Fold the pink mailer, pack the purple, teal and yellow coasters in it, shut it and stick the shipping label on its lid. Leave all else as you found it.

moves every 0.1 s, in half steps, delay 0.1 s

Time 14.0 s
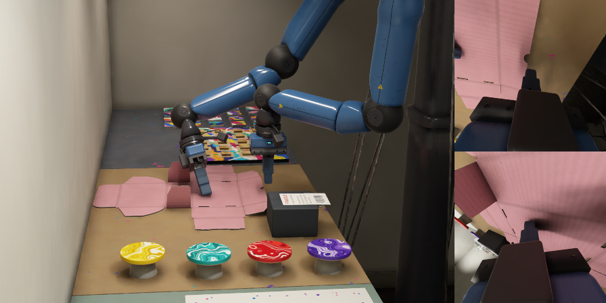C517 R490679720529582450493554584000e542597770 L534674723501600500600499507000e598611678

L506542500
L498534499
L496520500
hold
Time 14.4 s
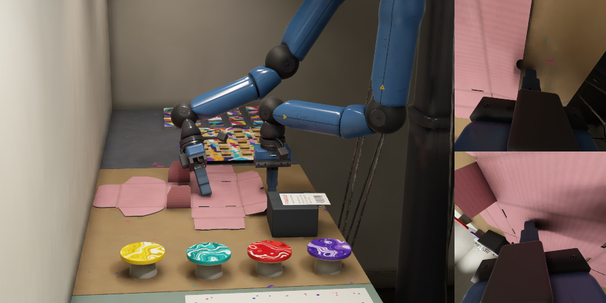C517 R490679720529582450493554584000e542597770 L534680723502600500600498508000e598611678

hold
L498500499
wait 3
L500502500
hold
L498500499
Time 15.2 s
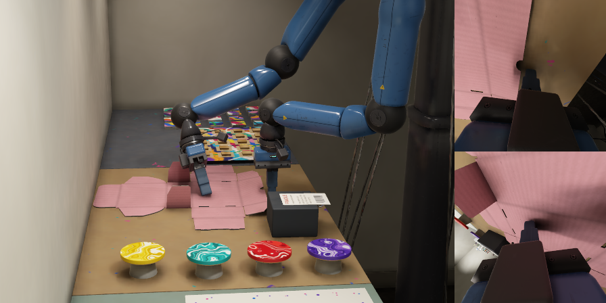C517 R490679720529582450493554584000e542597770 L534680723501600500600499507000e598611678

hold
hold
L488502497500502500500
L478502495
L480490496
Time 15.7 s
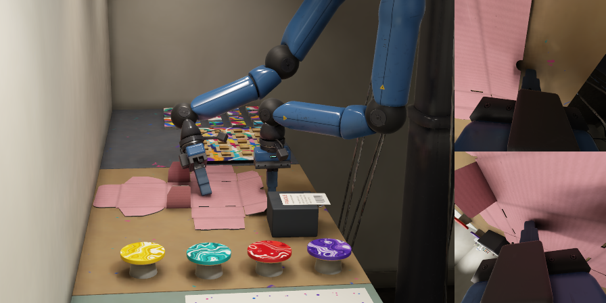C517 R490679720529582450493554584000e542597770 L533680723501600500600499507000e597611679

L486476496
L484468497501500503500
L476466501501500507500
L466464509509500515500
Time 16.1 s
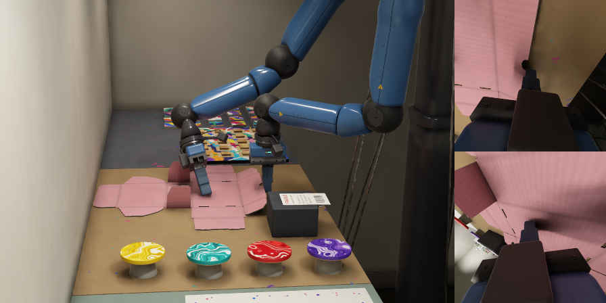C517 R490679720529582450493554584000e542597770 L529674722499600500600501506000e597611679

L455466518520500524500
L444470513530498528500
L438476504535496530500
L436490492539494525500
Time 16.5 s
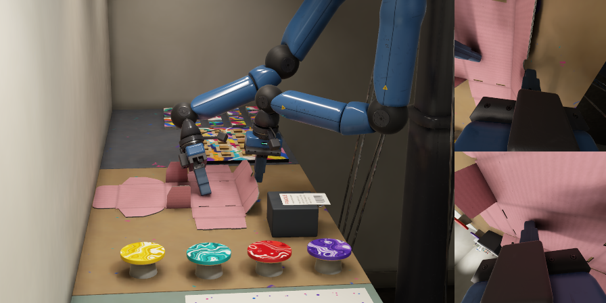C517 R489679720528582450493554584000e542597770 L521668724484597516598515509000e601611676

L440502483538496518500
L445510477528496512500
L450518475516498504500
L457522478
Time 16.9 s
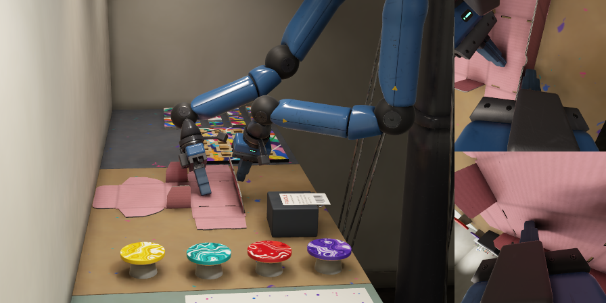C517 R489679721528582450493554584000e542597770 L509668721472588538596523516000e601611677

L467524482
L478520486
L483516489498500499500
hold
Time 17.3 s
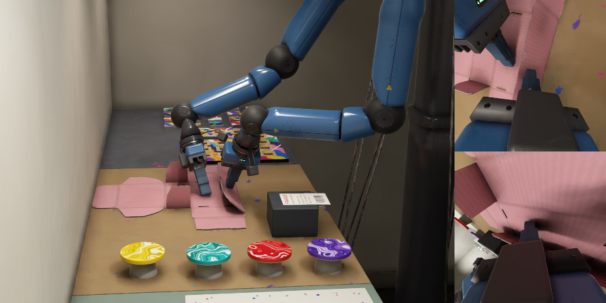C517 R490679720528582450493554584000e542597770 L504672719473587540596522516000e597611677

hold
L490510492498498499500
hold
hold
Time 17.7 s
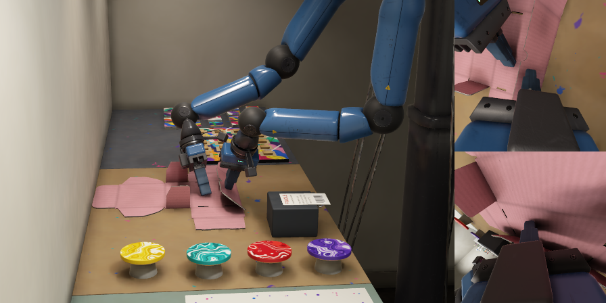C517 R490679720528582450493554584000e542597770 L504672719474588541596521516000e596611678

hold
hold
hold
hold
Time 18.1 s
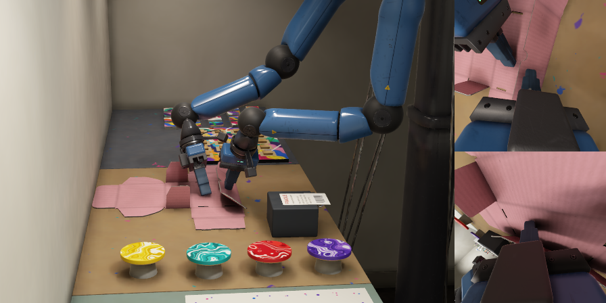C517 R490679720528582450493554584000e542597770 L504672719474588541596522516000e596611678

hold
hold
L493506491
hold
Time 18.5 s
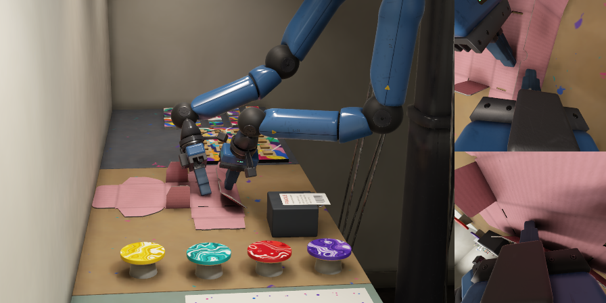C517 R490679720528582450493554584000e542597770 L504672719474588541596522516000e596611678

L495502496497498501500
L501494503497494503500
L512484512498494504500
L528476521
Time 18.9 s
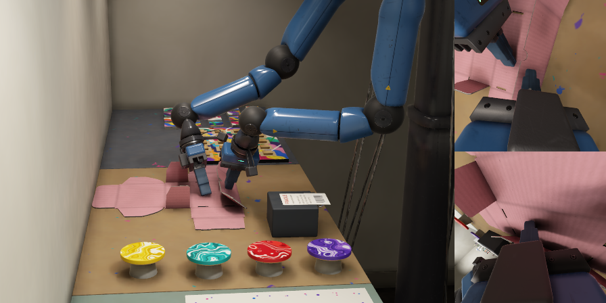C517 R490679720528582450493554584000e542597770 L505671719472588539596523518000e599611677

L544480525488500497500
L550492525473502493500
L554502505469500496500
L562512472475498503500
